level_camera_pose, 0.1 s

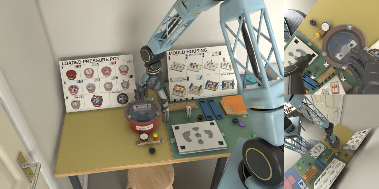R 18 797 904, -3 100 -3, -74 0 68, 117, tips 0 -74 176, 30 67 178, 0 67 178, -30 67 178. Camera 974, -3 64 77, 100 4 0
R504699476497600497426500568117t500500500i500500500m500500500r500500500

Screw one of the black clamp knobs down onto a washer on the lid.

R504699466499600497411501545101t500507500i500489500m500489500r500488500
